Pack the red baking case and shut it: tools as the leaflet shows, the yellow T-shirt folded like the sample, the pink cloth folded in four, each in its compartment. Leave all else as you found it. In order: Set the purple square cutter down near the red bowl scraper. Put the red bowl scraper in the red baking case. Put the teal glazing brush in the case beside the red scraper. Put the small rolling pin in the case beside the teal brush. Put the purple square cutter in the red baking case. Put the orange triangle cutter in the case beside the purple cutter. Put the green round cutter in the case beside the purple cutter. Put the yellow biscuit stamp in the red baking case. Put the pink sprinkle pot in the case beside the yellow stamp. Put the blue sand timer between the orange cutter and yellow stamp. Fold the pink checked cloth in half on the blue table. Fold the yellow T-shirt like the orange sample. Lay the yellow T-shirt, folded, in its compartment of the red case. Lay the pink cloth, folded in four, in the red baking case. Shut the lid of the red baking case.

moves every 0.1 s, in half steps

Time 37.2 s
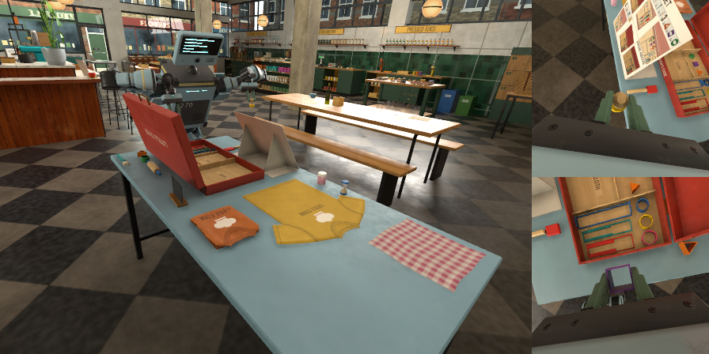C524 R365598672521594474422500437037e282547659 L479579723522574437406500467025e491546831

B504507500
B504508500
B504508500
B504509500
B504509500
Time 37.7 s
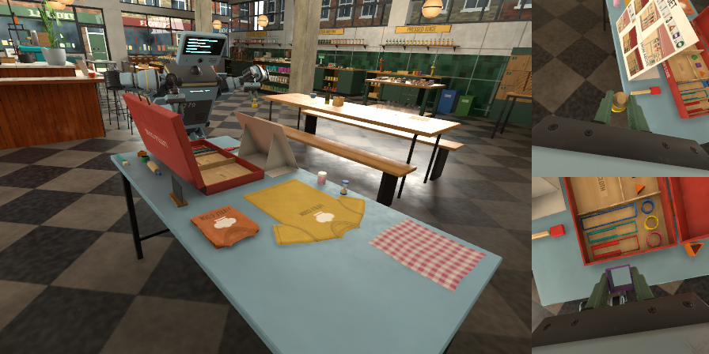C524 R370598673521594474422500437037e286547660 L484578724522574437406500467025e496546832

B505509500
B505509500
B505509500
B504510500
B504510500
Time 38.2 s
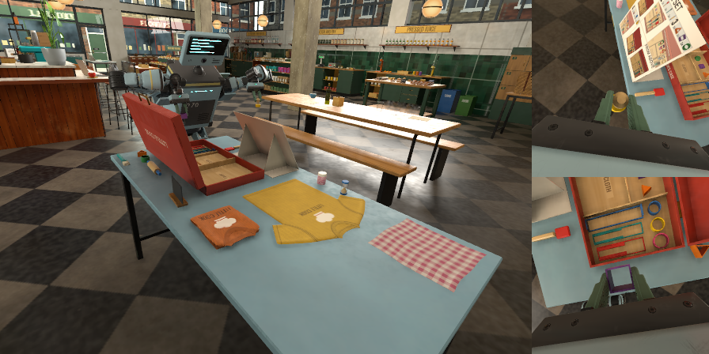C524 R376598675521594474422500437037e292547661 L490578726522574437406500467025e502546833

B505509500
B505509500
B504509499
B504509499
B504508500
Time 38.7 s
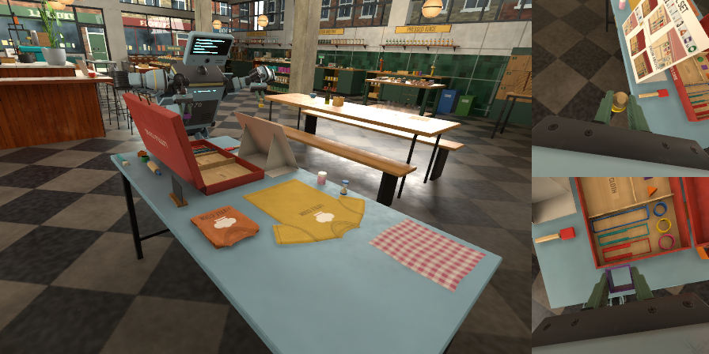C524 R380598676521594474422500437037e297547663 L494578727522574437405500467025e507546834

B504507501
B504507500
B503507500
B503506500
B502505500
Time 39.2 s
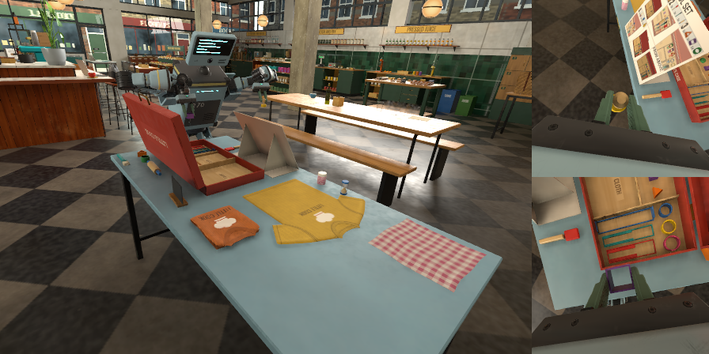C524 R385598677521594474422500437037e302547664 L499578728522574437406500467025e511546835

B502504500
B502504500
B502503500
B501502500
hold
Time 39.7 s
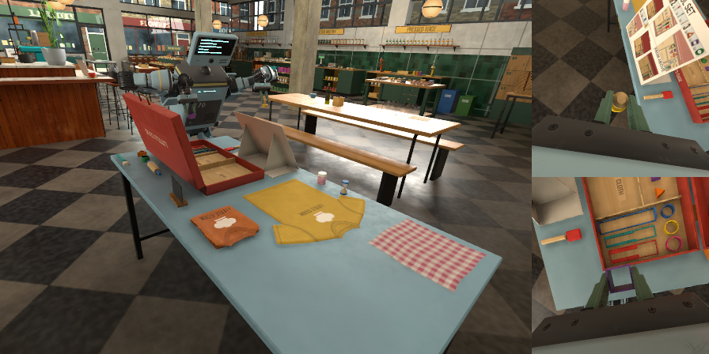C524 R387598677521594474422500437037e304547664 L501579728522574437406500467025e513546835

hold
hold
hold
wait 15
R519508506500498500500
R538518514500496500500
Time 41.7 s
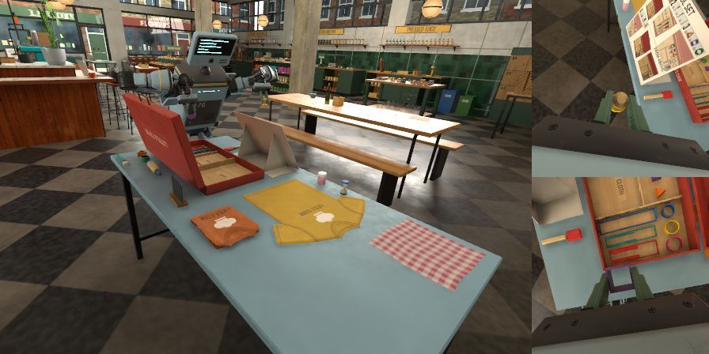C524 R388598678521594474423500437037e306547663 L501578728522574437406500467025e513546835

R557528520500494500500
R567538527499492498500
R568544529499492498500e589494482
R565546528499492498500
R559548524500492500500
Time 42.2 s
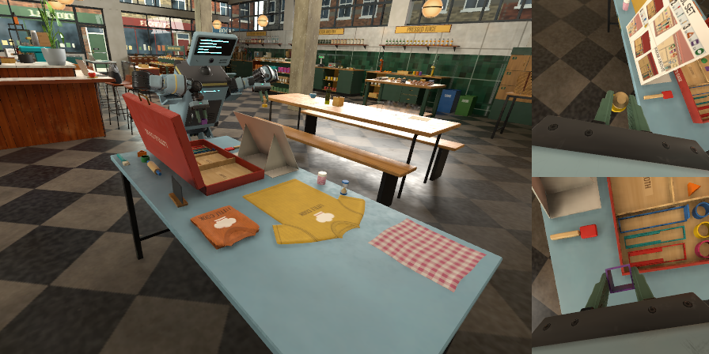C524 R406609684523594475427500432037e328546658 L501578728522574437406500467025e513546835

R554552522500492500500
R549556522499492498500
R545558522499494498500
R539562521499494498500e558530500
R537568520499492498500e553534503 Le500500500
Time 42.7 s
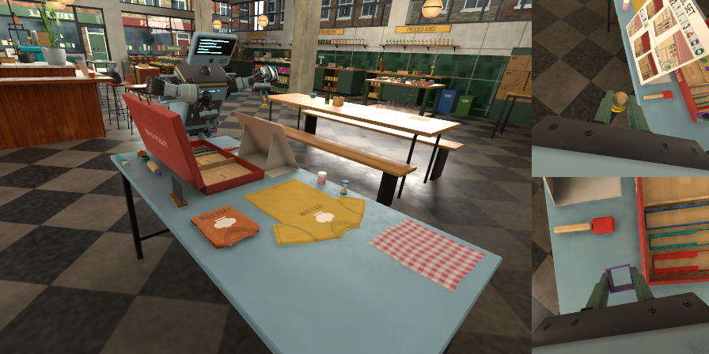C524 R419624690525594476431500427037e348553657 L501578728522574437406500467025e513546835

R533572517500492500500e548540503
R529572517502494499500
R520558512
R511544508499496498500
R504530504
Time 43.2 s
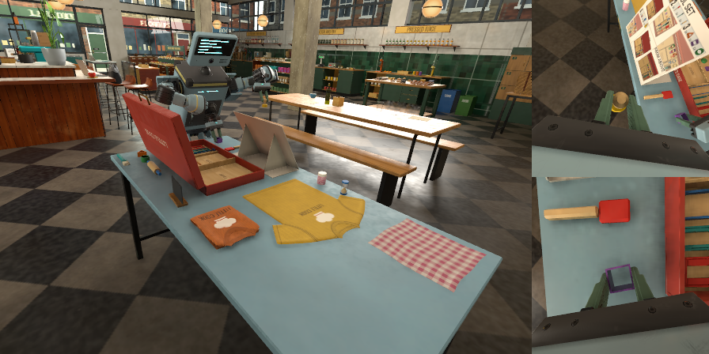C524 R425640694526594478435500424037e357564658 L501578728522574437406500467025e513547835

R503522501
R500516500
R500512500500500500516
hold
hold
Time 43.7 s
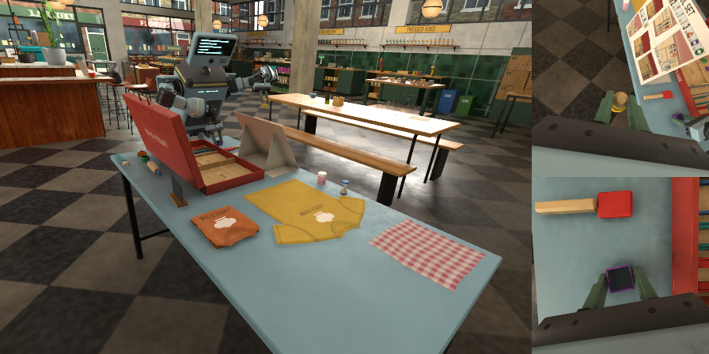C524 R426646694527594477436500423044e358567658 L501578728522574437406500467025e513547835

hold
hold
hold
R502474499e497478499
R503448496501500502500e496460500
R503436496e494454501
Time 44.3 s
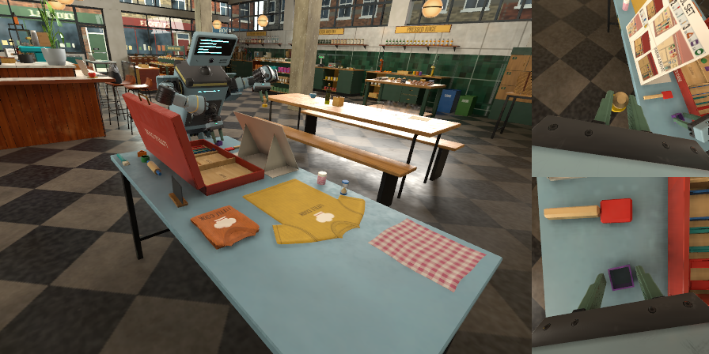C524 R426640693527594478436500424053e358563658 L501578728522574437406500467025e513546835

R504440496501496502500
R508456494502486504500
R513474494503476505497
R515486495502472508500
R518490495502472508500
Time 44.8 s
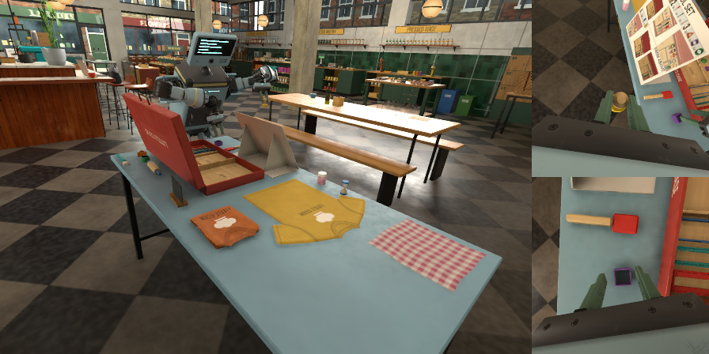C524 R428630692526595483446499416050e355556658 L501578728522574437406500467025e513547835

R521490496502472508500
R522492495504472507500
R524494495504472507500
R524496495502472508497e521494505
R525496496502472508500e521492505
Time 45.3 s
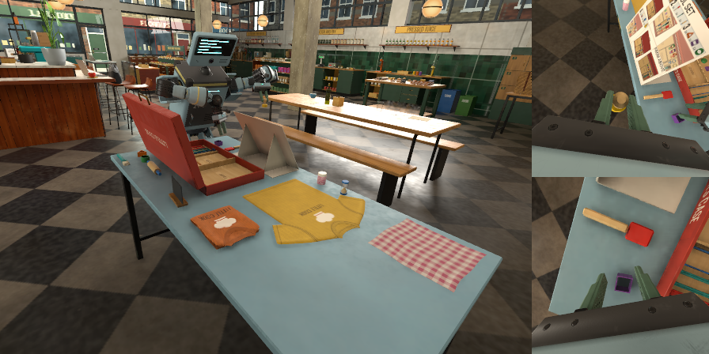C524 R435628691522597493474498404047e359554659 L501578728522574437406500467025e513547835

R527496495502470508500
R524498495504470507500
R524498495504472507500
R523500493500472509500
R522502491497472508497
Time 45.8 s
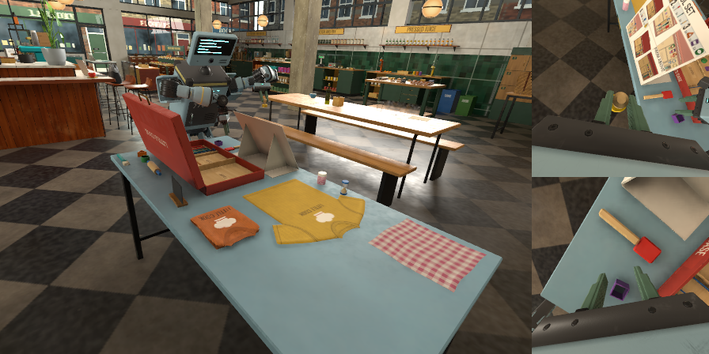C524 R441627690516599500498500400047e365555661 L501578728522574437406500467025e513546835

R522502491498472505500
R522502491498472505500
R521502489496470506500
R521502489496470506500
R523504488496472506500e530498514
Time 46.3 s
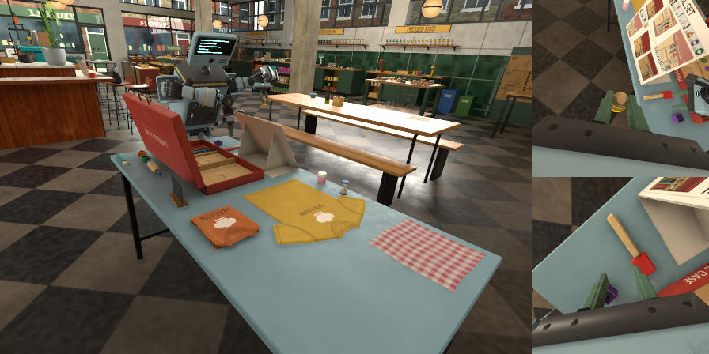C524 R448627687509600502529499404044e372557663 L501578728522574437406500467025e513546835

R523504488498472505497
R523504488498472505500
R523506488496472506500
R523508488496472506500
R523508488496472506500
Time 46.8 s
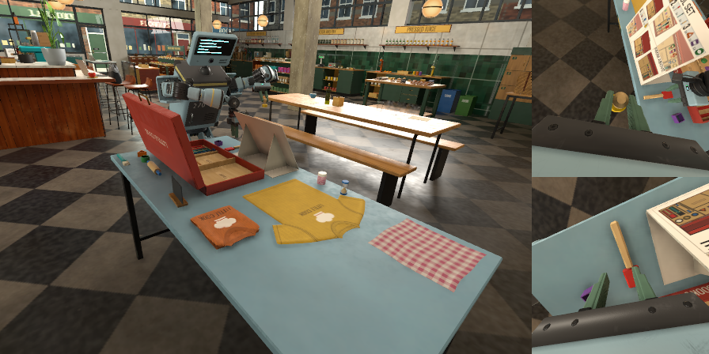C524 R454629684503600501552500414041e380559668 L501578728522574437406500467025e513546835

R519506488498478505500
R512506492499486503500
R507504496498492501500
hold
hold
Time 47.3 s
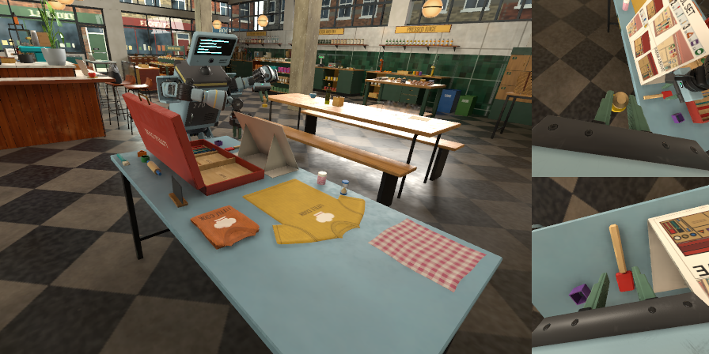C524 R457630682499600500564501423041e384561670 L501578728522574437406500467025e513546835

hold
R499508498500500500497
R499518498500502500495
R500530500
R500536500
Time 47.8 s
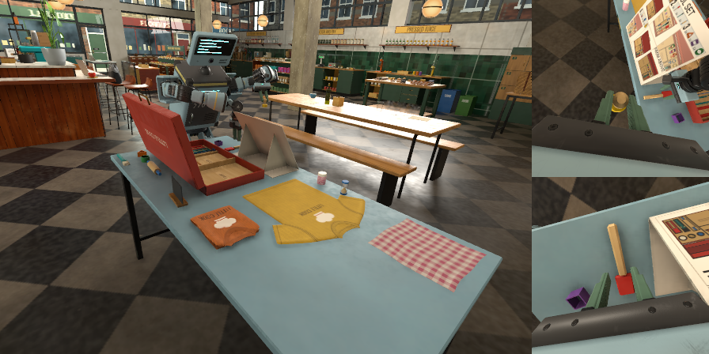C524 R457634682500600500563501423036e384563670 L501578728522574437406500467025e513546835

R500538500e501514502
R500538500499502498496
R502538499
R500538500
R500528500
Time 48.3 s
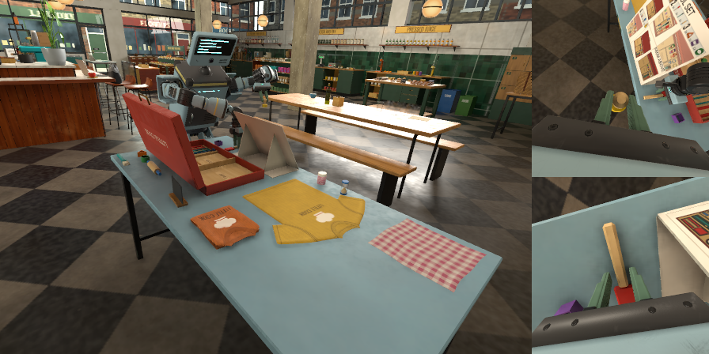C524 R457645682500600500563500422032e385568671 L501578728522574437406500467025e513546835

R500518500
R500510500
hold
hold
R500498500500500500468
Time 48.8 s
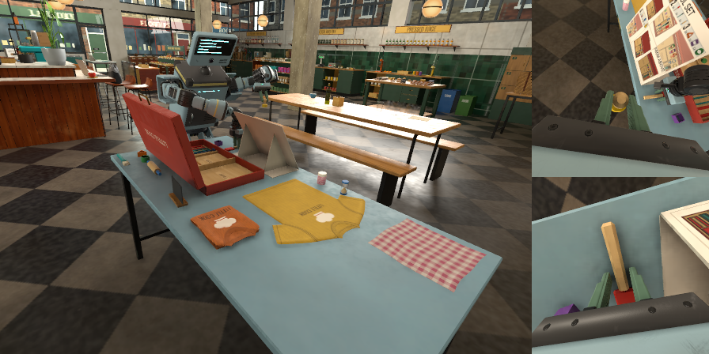C524 R457647682500600500563500422032e385570671 L501578728522574437406500467025e513546835

hold
R500500500
hold
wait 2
R499476498
R497448499
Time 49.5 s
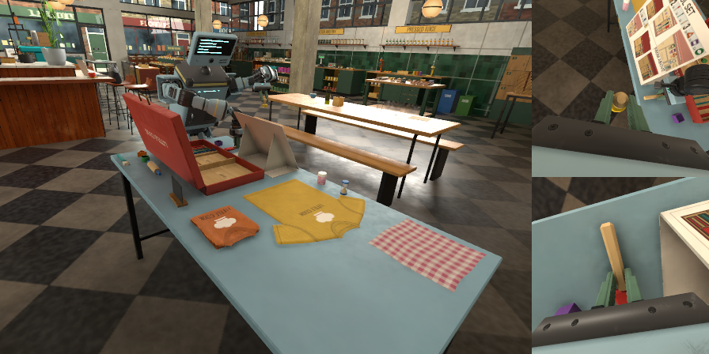C524 R457645681500600500563500422017e385569671 L501579728522574437406500467025e513546835

R492430502e487454491
R484432504e481454489
R470444497e471466483
R455462491e454472476
R434474484e437474469
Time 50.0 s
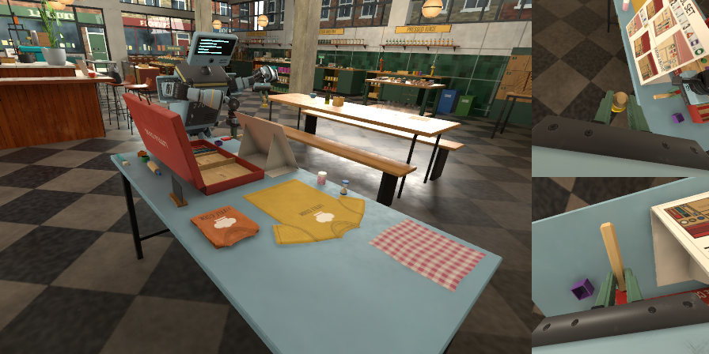C524 R451629681500600500563499422017e377559666 L501578728522574437406500467025e513546835

R417478477
R403482472
R398486471
R400492470501498502500e400490474
R404496470e405488485
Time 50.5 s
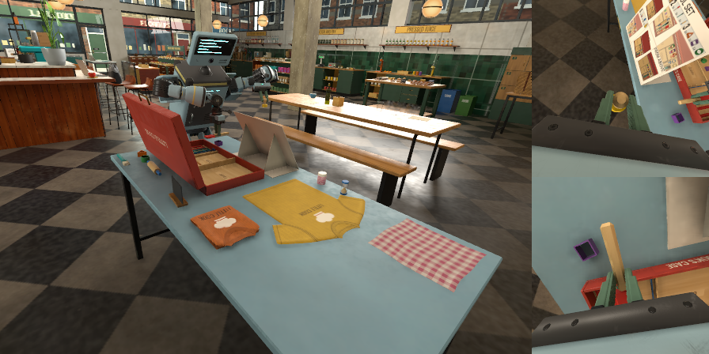C524 R428625675501600500563499422017e352555657 L501578728522574437405500467025e513546835

R410500472
R413506474
R417510472
R417516472
R419522472
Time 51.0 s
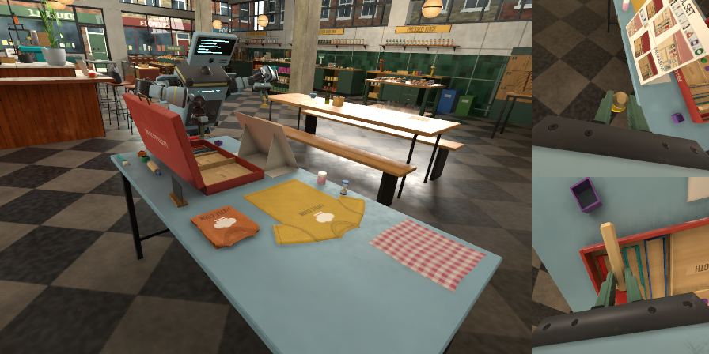C524 R401627666500600500564500423017e327556656 L501578728522574437405500467025e513546835

R421526472e420514511
R437522478e437508512
R458514483
R478508491
hold
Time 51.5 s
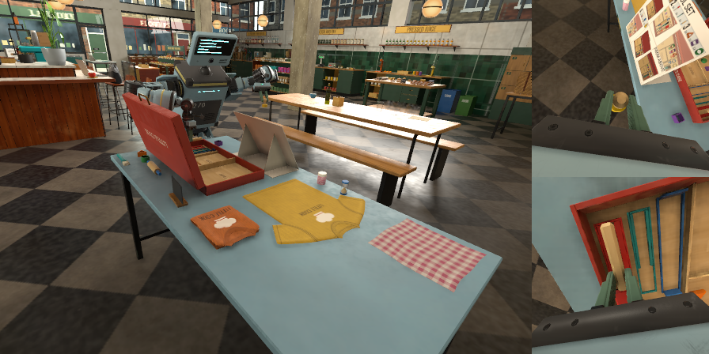C524 R387632661500600500564500423017e312559659 L501578728522574437406500467025e513546835

hold
hold
R501510502
R501522502
R499534503
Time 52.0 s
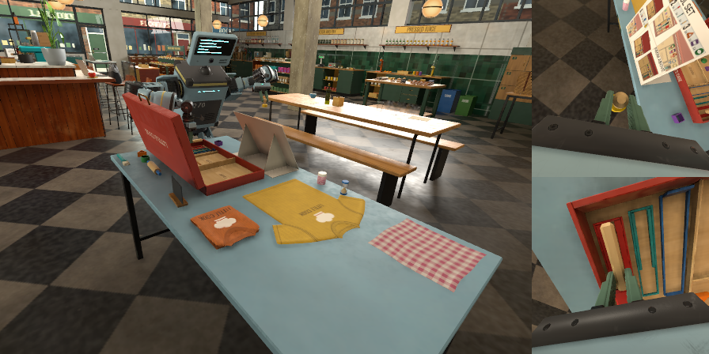C524 R387634661500600500563500423017e313560659 L501578728522574437406500467025e513546835

R500540504
R500534504
R499524503
hold
hold
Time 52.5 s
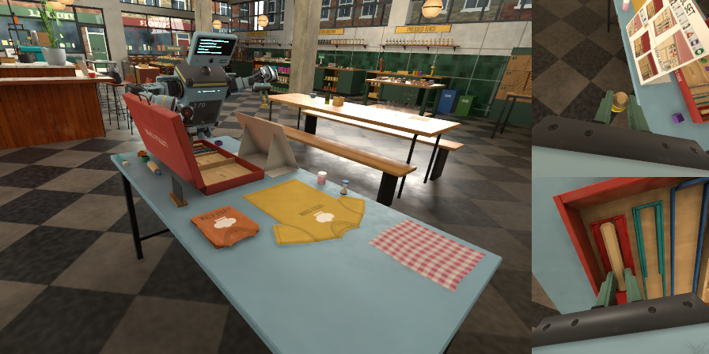C524 R386642662500600500563500423017e314564658 L501578728522574437406500467025e513546835

R500500500
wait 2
R500504500
R500508500
R500508500500498500500
R500508500
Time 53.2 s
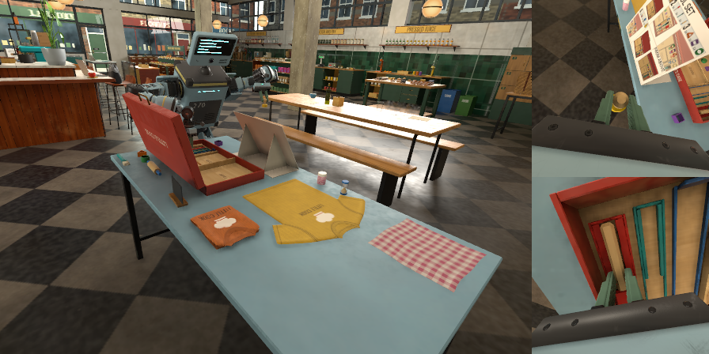C524 R386643662500600500564500423017e314564658 L501578728522574437406500467025e513546835

R500508500
R500508500
R500500500
hold
hold
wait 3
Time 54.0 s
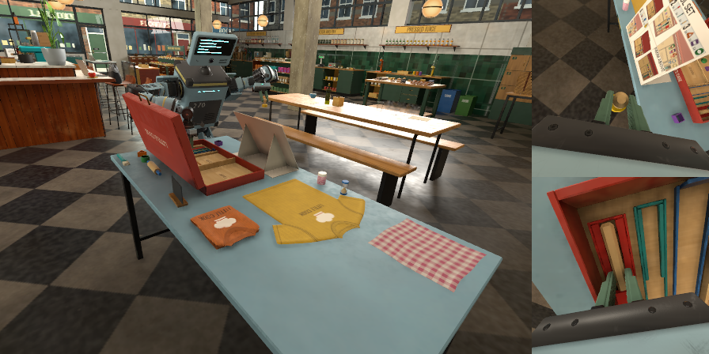C524 R387644662500600500564500423017e314565658 L501578728522574437406500467025e513546835

R500500500500500500510
R500500500500500500509
hold
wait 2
R498492501
R498480501500500500503
